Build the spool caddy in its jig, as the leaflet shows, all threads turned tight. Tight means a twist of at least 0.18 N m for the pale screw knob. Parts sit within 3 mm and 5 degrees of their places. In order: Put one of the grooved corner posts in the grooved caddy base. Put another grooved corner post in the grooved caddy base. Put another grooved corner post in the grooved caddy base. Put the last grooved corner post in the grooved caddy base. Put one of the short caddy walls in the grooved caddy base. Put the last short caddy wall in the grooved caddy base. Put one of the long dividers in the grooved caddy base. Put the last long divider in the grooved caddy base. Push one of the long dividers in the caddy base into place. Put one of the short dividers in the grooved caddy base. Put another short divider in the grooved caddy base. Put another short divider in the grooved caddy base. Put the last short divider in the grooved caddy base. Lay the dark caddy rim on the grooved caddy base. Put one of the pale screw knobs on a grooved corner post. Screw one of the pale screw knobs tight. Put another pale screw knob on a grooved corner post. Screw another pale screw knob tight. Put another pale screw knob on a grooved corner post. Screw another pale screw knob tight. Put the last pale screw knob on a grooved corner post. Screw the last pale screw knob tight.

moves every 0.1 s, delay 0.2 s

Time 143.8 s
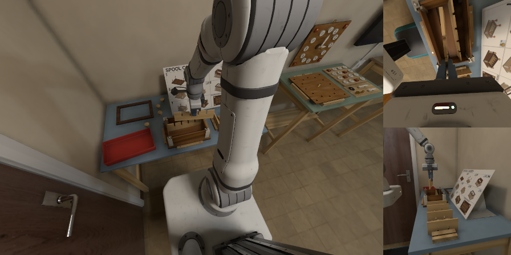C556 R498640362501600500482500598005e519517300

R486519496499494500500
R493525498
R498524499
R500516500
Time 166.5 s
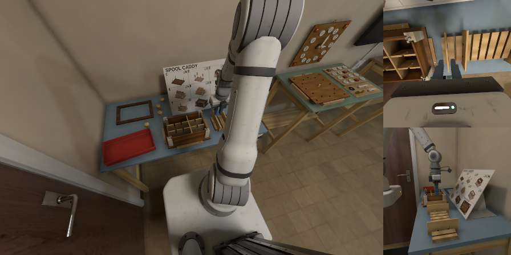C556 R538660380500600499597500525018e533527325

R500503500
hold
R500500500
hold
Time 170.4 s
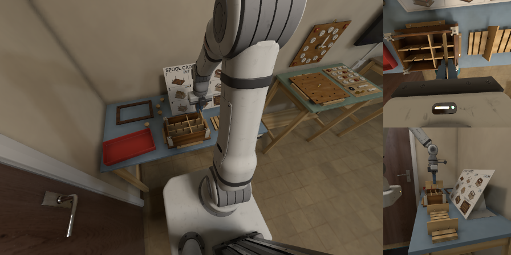C556 R504644370501600500597499526005e518519307

R451501486
R458501488
R469505491
R478509494
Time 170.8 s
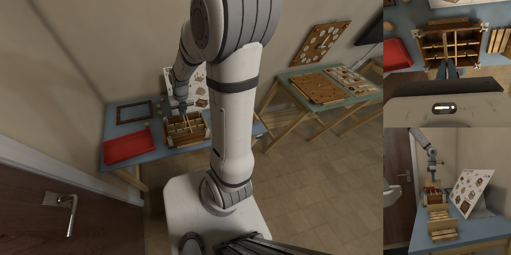C556 R484645364501600500597499526005e511520306

R489514497
R496517499
R500514500
R500508500
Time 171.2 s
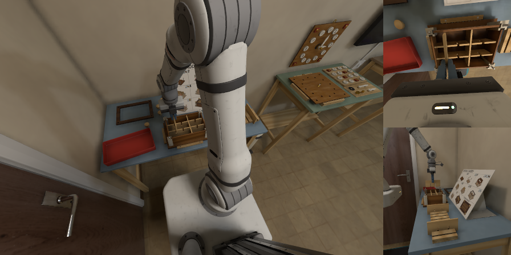C556 R476649362500600499597500526005e507522309

R500503500
hold
hold
hold
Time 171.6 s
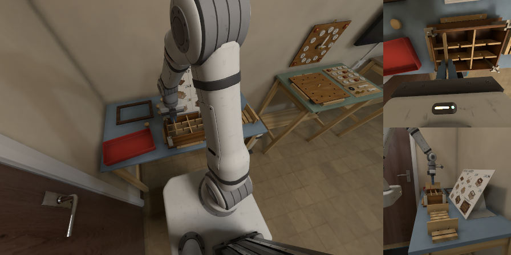C556 R476652362500600499597500526005e506522311

R500500500
R501502500
R501505500
R500506500
R500506500
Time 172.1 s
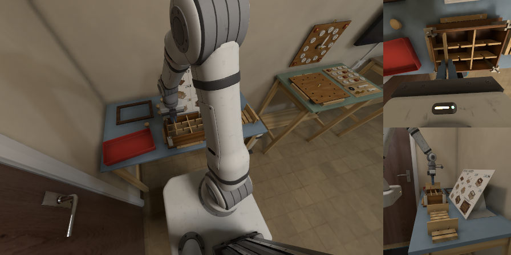C556 R476653362500600499597500526005e506523311

R500506500
R500506500
R500506500
R500504499
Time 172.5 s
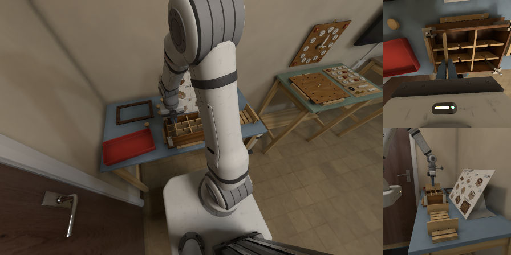C556 R476656362500600499597500526005e505524313

hold
hold
hold
R500505500
R500510500
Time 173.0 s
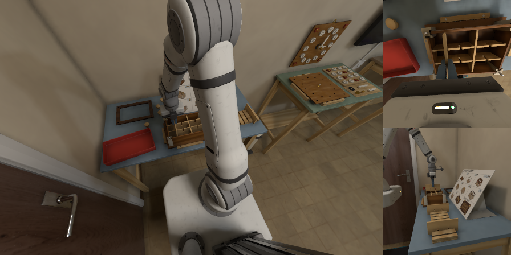C556 R476657362500600499597500526005e504524314

R500515500
R500516500
R501514500
R500512500
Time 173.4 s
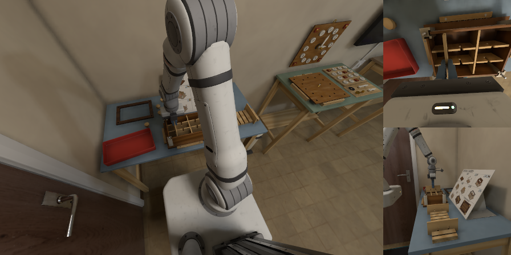C556 R476661362500600499597500526005e502526317

R500512500
R500515500
R500515500
R500513500
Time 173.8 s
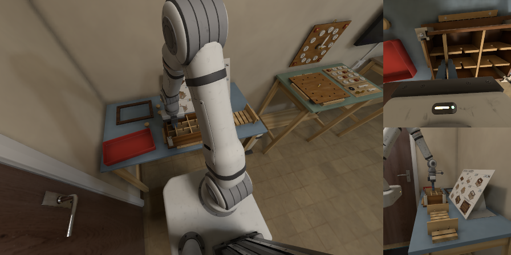C556 R476667362500600499597500526005e500529321

R500509500
R500506500
R500503500
hold
